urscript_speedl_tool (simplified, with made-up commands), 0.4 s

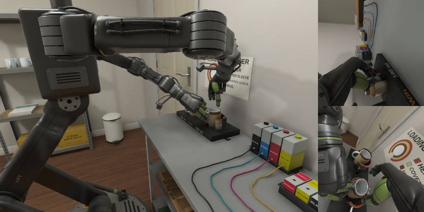R 244 246 763, 4 100 2, -1 -2 100, 72, tips 15 3 125, 24 90 126, 6 90 126, -10 40 66, -21 39 59. L 188 314 742, 69 68 24, -33 1 94, 3, tips 15 -37 124, 25 -54 125, 6 -55 125, -10 -42 56, -22 -42 51. Base. Camera 394, -2 32 95, 100 5 0

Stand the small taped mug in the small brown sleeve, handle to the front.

right: speedl(in_tool([0.001, 0.000, -0.020, 0.00, 0.00, 0.00]), a=5)
right: rq_move(62)
right: set_thumb([0.000, 0.000, 0.000])
right: set_index([0.000, 0.000, 0.000])
right: set_middle([0.000, 0.000, 0.000])
right: set_ring([0.000, 0.000, 0.000])
right: set_little([0.000, 0.000, 0.000])
left: speedl(in_tool([0.019, 0.000, 0.019, 0.00, 0.00, 0.00]), a=5)
left: rq_move(255)
left: set_thumb([0.000, 0.000, 0.000])
left: set_index([0.000, 0.000, 0.000])
left: set_middle([0.000, 0.000, 0.000])
left: set_ring([0.000, 0.000, 0.000])
left: set_little([0.000, 0.000, 0.000])
set_base([0.000, 0.000, 0.000])
